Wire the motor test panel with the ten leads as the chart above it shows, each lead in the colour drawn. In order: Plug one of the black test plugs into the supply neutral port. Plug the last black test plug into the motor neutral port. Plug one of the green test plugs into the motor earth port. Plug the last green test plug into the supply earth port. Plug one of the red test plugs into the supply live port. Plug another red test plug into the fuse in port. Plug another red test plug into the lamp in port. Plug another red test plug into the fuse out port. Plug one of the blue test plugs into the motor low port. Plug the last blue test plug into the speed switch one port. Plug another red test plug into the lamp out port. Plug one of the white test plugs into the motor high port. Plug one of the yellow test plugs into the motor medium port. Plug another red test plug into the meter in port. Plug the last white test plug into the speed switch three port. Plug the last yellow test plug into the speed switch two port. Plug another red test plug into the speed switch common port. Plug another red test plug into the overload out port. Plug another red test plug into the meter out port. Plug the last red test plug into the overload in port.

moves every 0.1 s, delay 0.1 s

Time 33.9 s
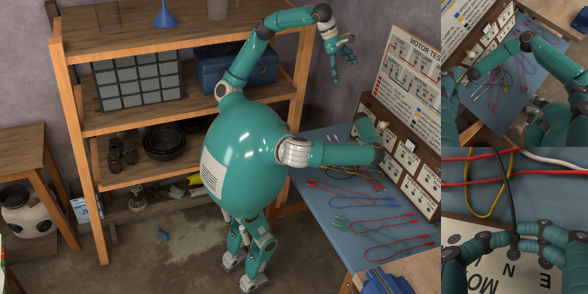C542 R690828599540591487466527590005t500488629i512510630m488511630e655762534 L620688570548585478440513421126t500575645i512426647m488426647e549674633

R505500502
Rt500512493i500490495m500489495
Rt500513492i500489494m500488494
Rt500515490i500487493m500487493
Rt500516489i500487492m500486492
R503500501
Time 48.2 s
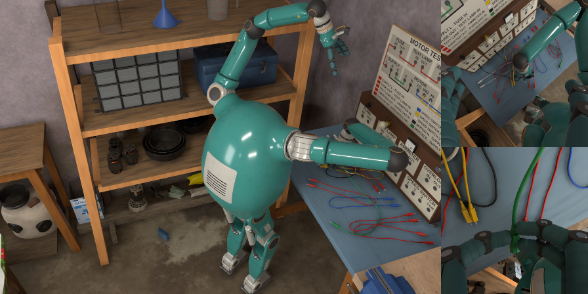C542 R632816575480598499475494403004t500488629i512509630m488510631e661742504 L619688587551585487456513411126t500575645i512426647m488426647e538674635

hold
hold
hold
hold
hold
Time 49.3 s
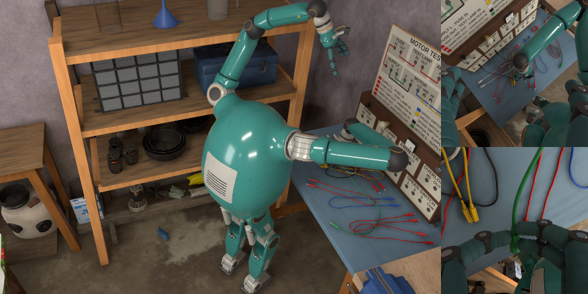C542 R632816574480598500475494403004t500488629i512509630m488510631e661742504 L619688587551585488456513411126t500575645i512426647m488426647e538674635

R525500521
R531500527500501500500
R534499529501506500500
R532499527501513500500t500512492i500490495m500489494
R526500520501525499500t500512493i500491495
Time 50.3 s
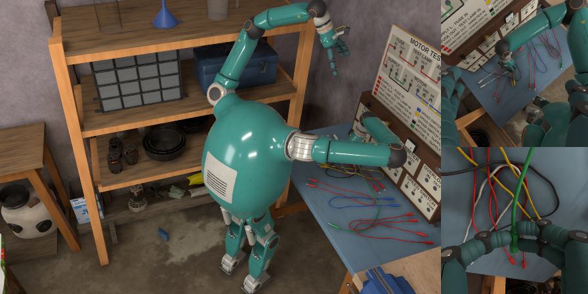C542 R658816595489598517415499447004t500488629i512509630m488510631e663745512 L619688587551585488456513411126t500575645i512426647m488426647e538674635

R515502512502544498500
R515502512501544497500m500485492
R515502512500543497500
R515504513500544497500
R516506512500544497500
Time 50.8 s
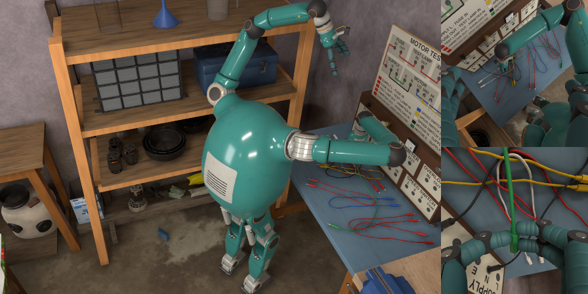C542 R665817601507598521401503516004t500488629i512509630m488510631e664747515 L619688587551585488456513411126t500575645i512426647m488426647e538674635

R515507511499544497500t500515490i500488493m500486492
R515508510499544497500t500512493i500491495m500489494e503507529
R515510510499543497500
R517513509499536498500t500513492m500488494
R517516508499526498500t500512493m500489494
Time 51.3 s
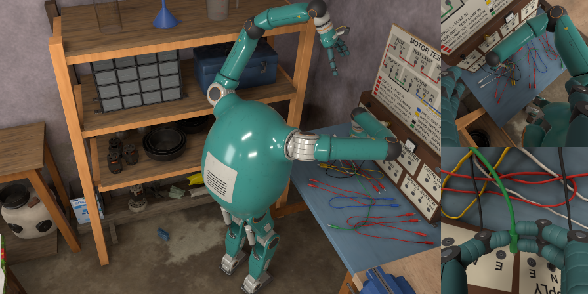C542 R675821607525597505450508586004t500488630i512509631m488510631e666753532 L619688587551585488456513411126t500575645i512426647m488426647e538674635

R516516506499514499500
R513514504
R507507502500501500500
R502503501
hold
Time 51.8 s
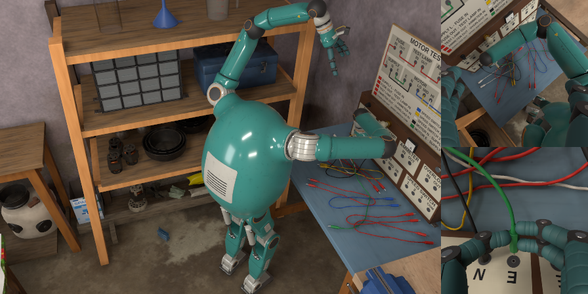C542 R682828609526597499466510594004t500488630i512509631m488510631e666756537 L619688587551585488456513411126t500575645i512426647m488426647e538674635

hold
hold
R504500500
R508499500500499500500
R509499501
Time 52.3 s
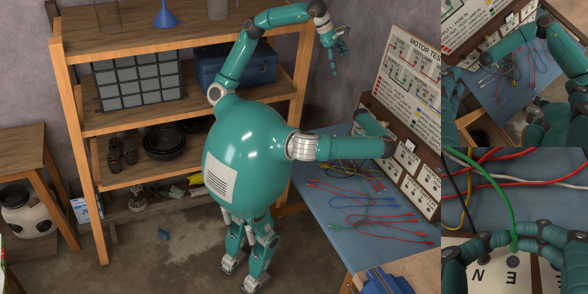C542 R683828610526597499466510594004t500488630i512509631m488510631e666756537 L619688587551585488456513411126t500575645i512426647m488426647e538674635

R507500501
R504500501
R504500501
R505500502
R506500502
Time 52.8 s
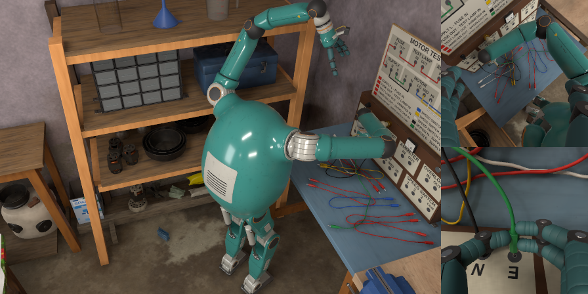C542 R686828610526597499466510593004t500488630i512509631m488510631e666757538 L619688587551585488456513411126t500575645i512426647m488426647e538674635

R508499502
R511499503t500513492i500490494m500488494
R513499504t500514490i500489493m500487492
R513499504t500516489i500487492m500486491
R514499504m500485491
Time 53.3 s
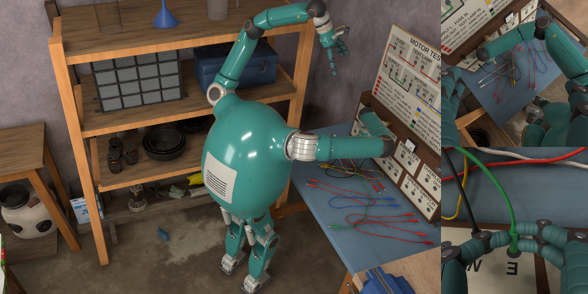C542 R689828611526597499465510593004t500488630i512509630m488510631e665757539 L619688586551585488456513411126t500575645i512426647m488426647e538674635

R513500504
hold
R512499503
R508499502
R504499500
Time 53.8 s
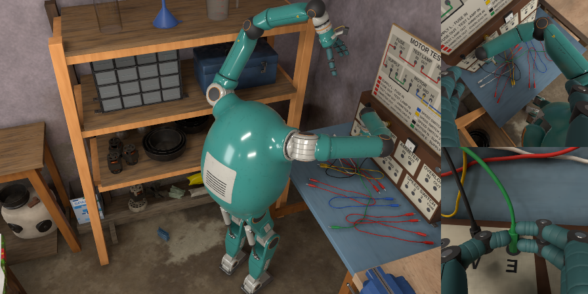C542 R689828611525597499465510593004t500488630i512509630m488510631e665757540 L618688586551585488456513411126t500575645i512426647m488426647e538674635

R503499500
hold
hold
R502500500
R500500500t500511492i500492495m500490494
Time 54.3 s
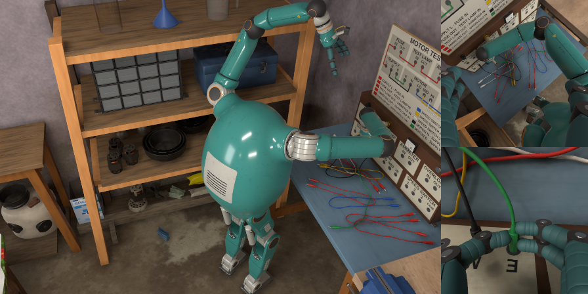C542 R689828611526597499465510593004t500488630i512509630m488510631e665757539 L619688587551585488456513411126t500575645i512426647m488426647e538674635

Rt500501497i500501498m500500497
R499499499t500494500i500508500m500507499
R494494498t500493501i500509501m500508500
R487487497t500493501i500508501m500507501
R479482495t500497500i500503500m500503500
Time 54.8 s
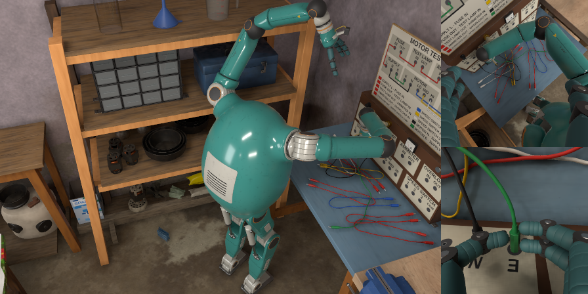C542 R687826611526597499466510593016t500482630i512516631m488516630e666756538 L619688587551585488456513411126t500575645i512426647m488426647e538674635

R472480493m500501500e501486491
R466483490t500501500e501487491
R464487488e501490491
R467491489
R474492492
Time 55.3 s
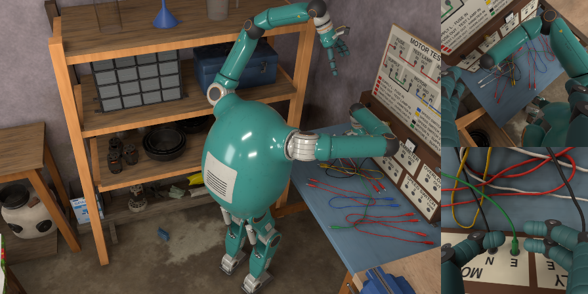C542 R671818606526596500466510593019t500481629i512518630m488518630e666750533 L619689587551585487456513411126t500575645i512426647m488426647e538674635

R486496496
R495499499
hold
hold
B500500499
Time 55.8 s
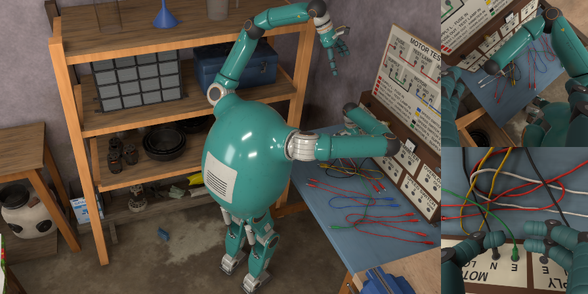C542 R666816605526597500466510593019t500481629i512518630m488518630e666750532 L619688587551585488456513411126t500575645i512426647m488426647e538674635

B496501491
B490504476
B483507459
B477509446
B473510437
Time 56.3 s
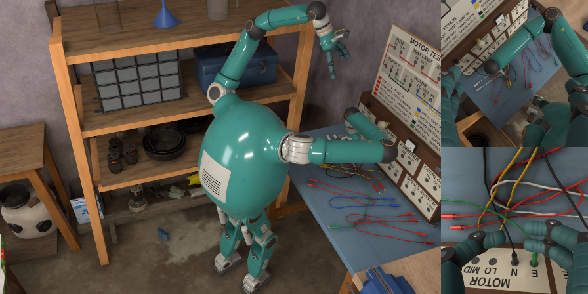C542 R664816592526597497474510596019t500482629i512518630m488518630e660750523 L616688578549585483449513415126t500575645i512426647m488426647e538674633

R499500499 B472511433
B473511433
B475511439
B480509450
B486506465
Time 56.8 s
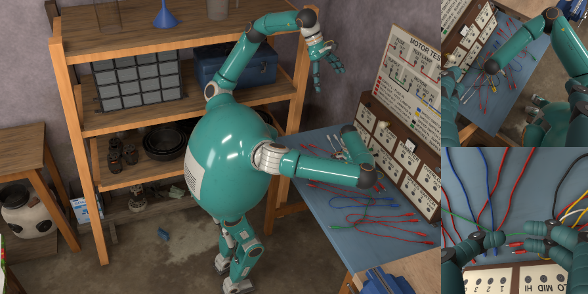C542 R649816554524597491499509600019t500481629i512518630m488518630e626750486 L599688553544585471429513431126t500575645i512426647m488426647e539674625

B493503482
hold
hold
hold
hold
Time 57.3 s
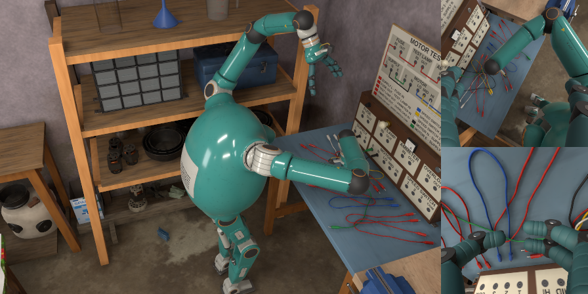C542 R647816550524597490502510600019t500481629i512518630m488518630e621750483 L598689550543585470427513433126t500575645i512426647m488426647e539674625

hold
hold
hold
R500500498
R496500490
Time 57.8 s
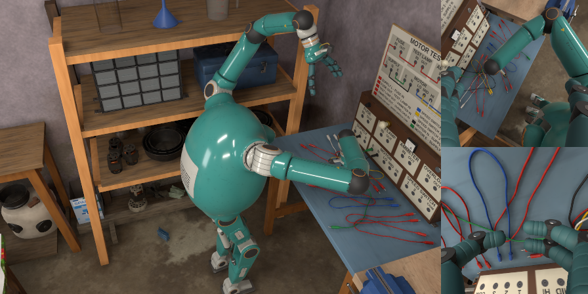C542 R647816550524597490502510600019t500481629i512518630m488518630e621750482 L598688550543585470427513433126t500575645i512426647m488426647e539674625

R491500479
R486500467
R483500458500501500500
R482500458500508500500
R484500462501517500500
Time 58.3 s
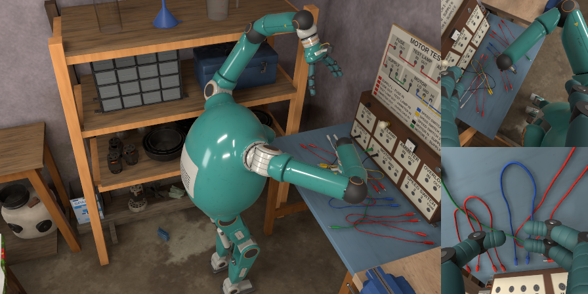C542 R641816534524596490504510599019t500481629i512518630m488518630e615747470 L597688550543585470427513433126t500575645i512426647m488426647e539674625

R489500472502530501500
R493500481502540501500
R494500486501545500500
R494500486501547499500e500498500
R495500485501547499500
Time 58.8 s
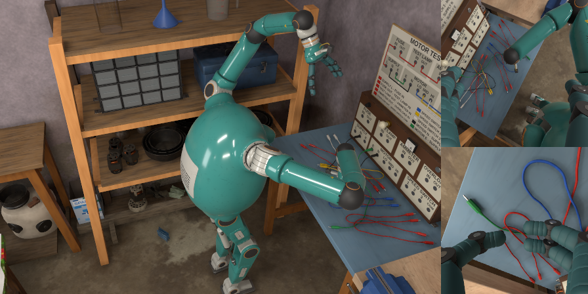C542 R635816521513597480570506571019t500482629i512518630m488518630e610744462 L598688550543585470427513433126t500575645i512426647m488426647e539674625

R495500485501547498500
R495500485501546498500
R494500485501546498500
R494501485501547498500 L500500500
R495502484500547498500
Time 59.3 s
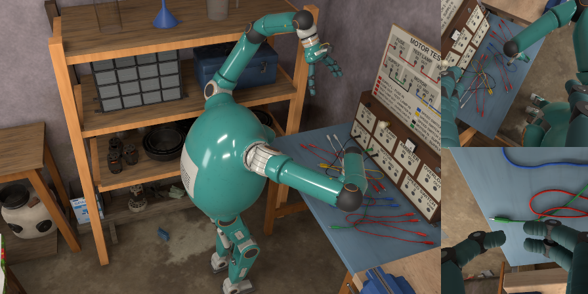C542 R632816514498597477600502502019t500481629i512518630m488518630e607744459 L597688550543585470427513433126t500575645i512426647m488426647e539674625

R495502485499547498500
R495504485499546498500
R495506486499546497500
R495508486498547498500e488493489
R496510488498547498500e490493492
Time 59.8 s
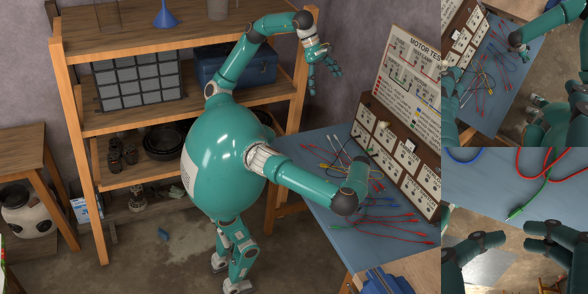C542 R628819505484598485559497420019t500482629i512518630m488518630e600741452 L597688550543585470427513433126t500575645i512426647m488426647e539674625

R496512490498545498500
R497516492498542499500
R498520494498537500500
R499523497499523500500
R500523499
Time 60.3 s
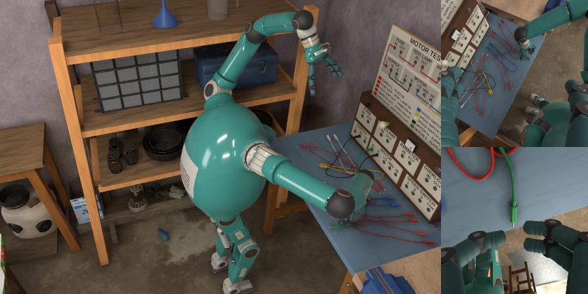C542 R627827501479598495497494400019t500482629i512518630m488518630e597741450 L597688550543585470427513433126t500575645i512426647m488426647e539674625

R500514500
hold
R500500500
hold
R500501500
R500509499500501500500
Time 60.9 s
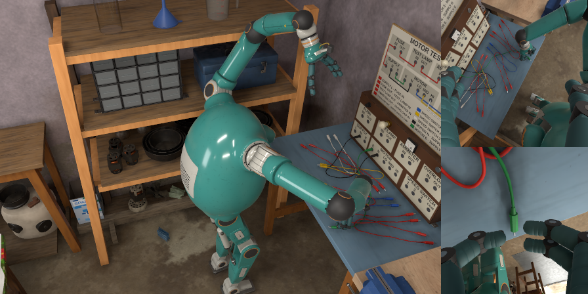C542 R627832501479598495495494400019t500481629i512518630m488518630e598744450 L597688550543585470427513433126t500575645i512426647m488426647e539674625

R500518498500502499500
R500520498
R501517499
R500512500
R500509500
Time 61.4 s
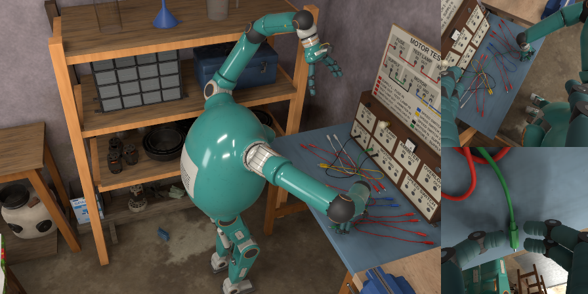C542 R627840501479598496493494400019t500481629i512518630m488518630e599747451 L597688550543585470427513433126t500575645i512426647m488426647e539674625

hold
R500502500500500500500
R500501500i500500501
hold
Rt500503500i500497501m500496500
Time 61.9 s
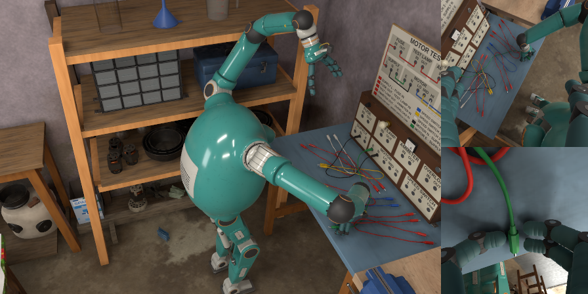C542 R627841501480598496493494400019t500482629i512517630m488518630e600748451 L597688550543585470427513433126t500575645i512426647m488426647e539674625

Rt500504500i500496501m500495500
Rt500504500
Rt500503500i500496501m500495500
Rt500503500i500496501m500495500
Rt500498500i500496501m500501500
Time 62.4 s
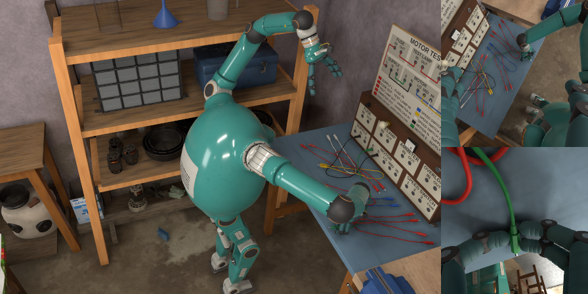C542 R627841500480598495493494400008t500486629i512512630m488512631e600748451 L597688550543585470427513433126t500575645i512426647m488426647e539674625

Ri500496501m500501500
Ri500496501
Ri500496501
Rt500501500i500501501m500499500
Rt500508497i500498499m500495498
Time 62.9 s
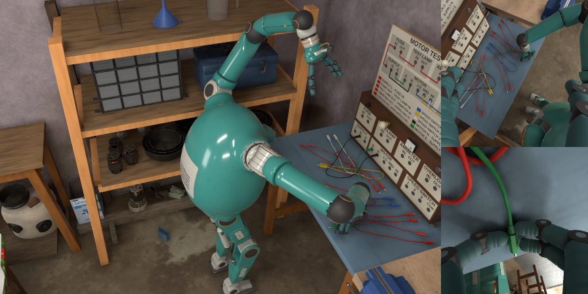C542 R627841500480598495493494400009t500484629i512508630m488513631e600748451 L597688550543585470427513433126t500575645i512426647m488426647e539674625

Rt500513493i500493496m500490495
R500500501t500516490i500489493m500488492
R500493501i500488494m500488493
R500484501t500513492i500489494m500489494
R500474500t500510494i500491496m500491496
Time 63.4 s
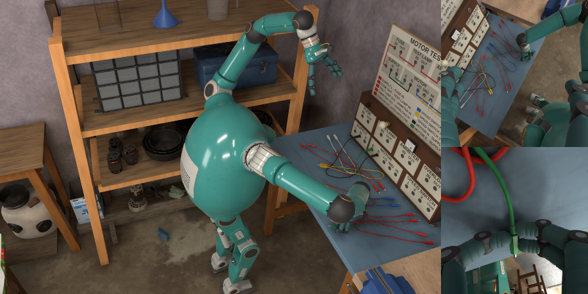C542 R627839501480598496493494400004t500488628i512508629m488511630e600748451 L598688550543585470427513433126t500575645i512426647m488426647e539674625

R499467499
R500462500t500511494
R500461500m500490495
R500467500
R500474500
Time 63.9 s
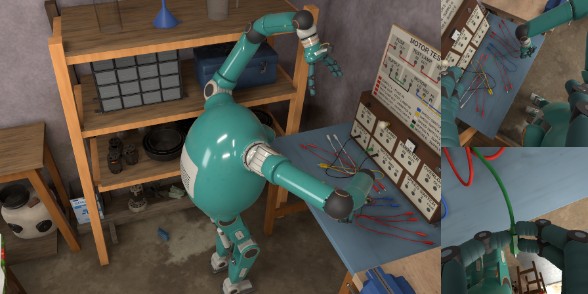C542 R627820501480598496493494400004t500488629i512508630m488511631e595738448 L597688550543585470427513433126t500575645i512426647m488426647e539674625

R500485500
hold
hold
hold
hold
